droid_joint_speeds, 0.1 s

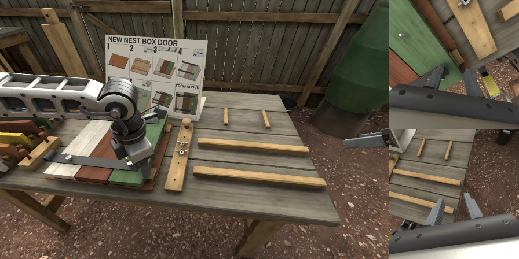R joints 31 73 -19 120 -100 70 6, 459 -295 161, 53 31 -79, 50 -86 -1, 44. L joints 95 57 -103 126 -95 82 27, 351 210 62, 1 2 -100, -66 -75 -2, 44. Torso joints 314. Base. Head 12 42. Camera 122 17 434, 73 16 -67, 21 -98 0

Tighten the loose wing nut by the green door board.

[-0.01, 0.00, 0.00, 0.00, 0.00, -0.01, 0.00, 0.60, 0.00, 0.19, -0.01, 0.28, -0.06, 0.03, 0.10, 0.60, 0.000, 0.000, 0.000, 0.00, 0.00, 0.00]
